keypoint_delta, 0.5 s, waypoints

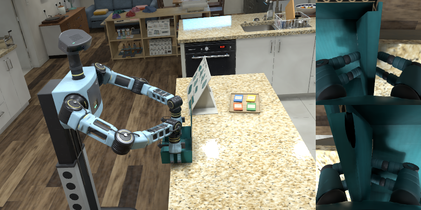R -7 1058 1320, 0 99 -15, 7 15 99, 2, tips 19 -9 107, 19 10 106, -19 9 106, -19 -9 107. L 14 1037 1557, 0 100 -4, 8 4 100, 27, tips 19 23 112, 19 -21 111, -19 -21 111, -19 19 111. Base. Camera 1969, -5 46 88, 99 10 0

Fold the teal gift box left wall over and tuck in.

R500509499499501504499500495t500512491i500483486m500482485r500519483 L501513504499498501500501510t500498496i500501497m500500497r500499496 B500500500
